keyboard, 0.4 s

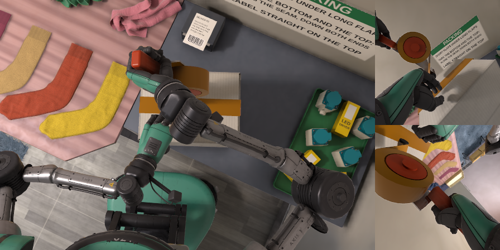R -75 695 257, -2 14 99, -77 63 -11, 0, tips 38 74 95, 19 34 92, 6 30 76, -8 25 74, -18 27 82. L -49 935 103, 21 88 42, -34 46 -82, 12, tips 15 -33 124, 21 -60 126, 4 -60 125, -13 -61 122, -27 -63 110. Base. Camera 1199, -1 99 12, 100 1 0

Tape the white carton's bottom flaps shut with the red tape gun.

R> d46 r7 w4 i6 e8 j10 L> x1
